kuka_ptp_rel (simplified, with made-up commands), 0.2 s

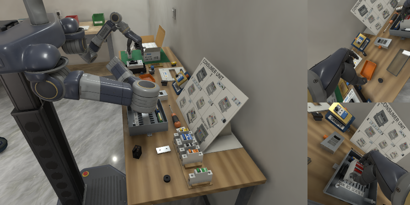R joints 8 78 -96 111 40 -97 102, 393 36 101, 0 1 -100, 100 0 0, 24, tips 15 22 124, 16 76 125, 6 45 63, -10 43 56, -22 42 51. L joints 84 62 -47 104 80 -99 -20, 403 397 226, 0 0 -100, -90 43 0, 49, tips 15 -3 124, 15 -91 126, 6 -44 74, -10 -40 66, -21 -39 60. Torso joints 601. Base. Camera 315 -818 656, 13 82 -56, 98 -18 -4

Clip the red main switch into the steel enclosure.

R: PTP_REL {A1 -0.23, A2 -0.71, A3 -0.95, A4 -0.33, A5 -0.95, A6 -0.53, A7 1.03}
R: GRIP(8.4)
L: GRIP(48.4)
